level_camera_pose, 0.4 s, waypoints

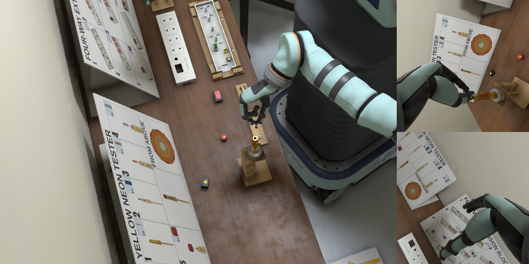R -156 1213 947, 0 100 0, -83 0 -56, 81, tips 13 -10 103, 18 89 104, 3 90 105. L 41 1353 678, 6 89 -45, 99 0 14, 0, tips 13 -32 104, 13 -48 105, 5 -37 60. Base. Camera 2380, -6 90 43, 100 7 0
R461803487500600500417500444081t500500500i500500500m500500500 L510838419506589455599500514000t500500500i500500500m500500500 B500500500

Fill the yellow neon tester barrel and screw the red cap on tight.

L510839412506589455599500514000t500499500i500501500 B500499500
